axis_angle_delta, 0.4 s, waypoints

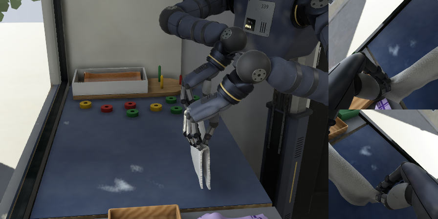R 498 154 1102, 1 1 -100, 93 -37 0, 1, tips 15 36 125, 23 51 126, 5 53 126, -12 47 122, -28 49 109. L 600 307 1102, -1 -1 -100, -79 62 0, 0, tips 15 -36 125, 22 -49 125, 3 -52 126, -12 -47 122, -28 -49 110. Base. Camera 1128 948 1544, -50 -77 -40, -84 55 1

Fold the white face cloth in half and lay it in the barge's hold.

right position: 1.9 1.1 2.0; rotation: -0.01 0.04 -1.00 3.5; gripper: 0.0; thumb: 0.4 3.3 -1.5; index: -0.4 -1.8 -0.8; middle: 0.0 -0.8 -0.4; ring: 0.0 0.1 0.0
left position: 3.7 -0.2 2.0; rotation: 0.02 0.03 1.00 0.6; thumb: 0.3 -3.2 -1.5; index: -0.3 1.7 -0.8; middle: 0.1 0.8 -0.4; ring: 0.0 -0.1 0.0; little: 0.0 0.0 0.0
base: 0.0 0.0 0.0
